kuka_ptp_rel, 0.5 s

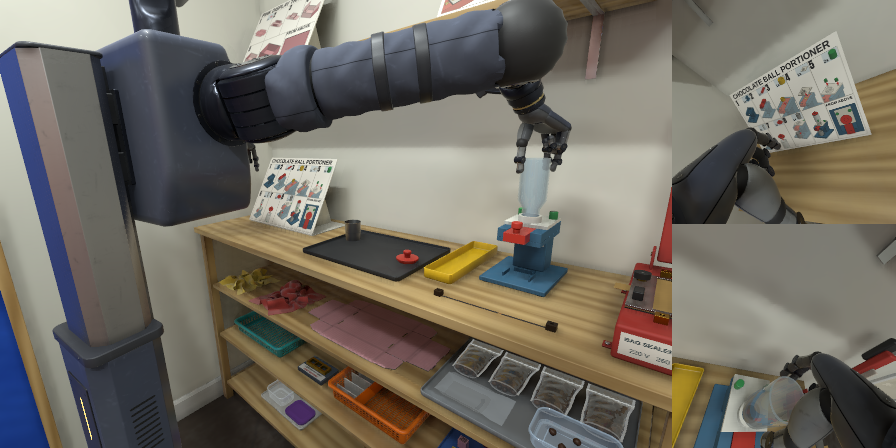R joints 111 71 -107 86 69 -69 52, 590 -516 265, -1 1 -100, 84 -55 -1, 73, tips 15 2 124, 24 91 125, 6 91 125, -10 40 65, -21 38 59. L joints 53 69 -39 130 54 -97 65, 470 319 249, 0 0 -100, -95 -31 -1, 72, tips 15 12 123, 15 -105 123, 6 -44 74, -10 -40 66, -21 -39 60. Torso joints 763. Base. Camera -290 -613 348, 77 58 -25, 59 -81 -4

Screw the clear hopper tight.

R: PTP_REL {A1 -7.24, A2 0.38, A3 8.66, A4 -15.38, A5 35.21, A6 5.68, A7 -69.76}
R: GRIP(71.9)
R: SET_thumb({thumb_x -0.1, thumb_y 1.9, thumb_z 0.1})
R: SET_index({index_x 0.0, index_y -2.6, index_z 0.0})
R: SET_middle({middle_x 0.0, middle_y -3.0, middle_z 0.1})
L: PTP_REL {A1 -0.05, A2 0.01, A3 -0.01, A4 -0.10, A5 -0.02, A6 0.10, A7 -0.07}
L: GRIP(72.3)
